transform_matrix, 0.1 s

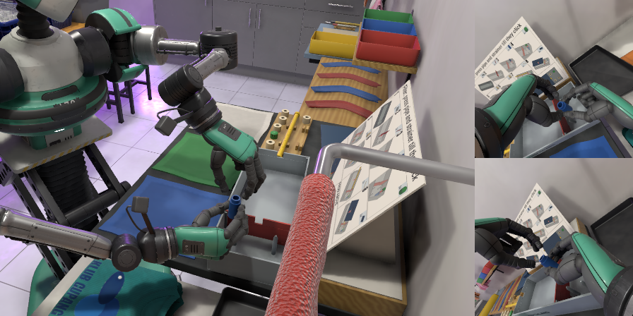R 617 75 155, -15 99 -4, 99 15 0, 14, tips 17 25 124, 23 55 126, 6 54 125, -10 43 56, -22 42 51. L 610 81 204, 6 2 -100, -92 -39 -7, 30, tips 15 -24 124, 23 -69 126, 7 -69 125, -10 -40 66, -21 -39 60. Base. Camera 969 -353 664, -53 63 -57, 75 66 4
right matrix: -0.007 0.988 -0.152 0.617 0.039 0.153 0.988 0.075 0.999 0.001 -0.040 0.155; gripper: 0.014; thumb: 0.017 0.025 0.124; index: 0.023 0.055 0.126; middle: 0.006 0.054 0.125; ring: -0.010 0.043 0.056; little: -0.022 0.042 0.051
left matrix: 0.394 -0.917 0.065 0.610 -0.919 -0.394 0.018 0.081 0.009 -0.066 -0.998 0.204; gripper: 0.030; thumb: 0.015 -0.024 0.124; index: 0.023 -0.069 0.126; middle: 0.007 -0.069 0.125; ring: -0.010 -0.040 0.066; little: -0.021 -0.039 0.060
base: 0.000 0.000 0.000

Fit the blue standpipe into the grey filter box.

right gripper: 0.000; thumb: 0.022 0.072 0.100; index: 0.018 0.029 0.111; middle: 0.005 0.034 0.112
left matrix: 0.394 -0.917 0.065 0.610 -0.919 -0.393 0.018 0.081 0.009 -0.067 -0.998 0.198; little: -0.021 -0.038 0.059
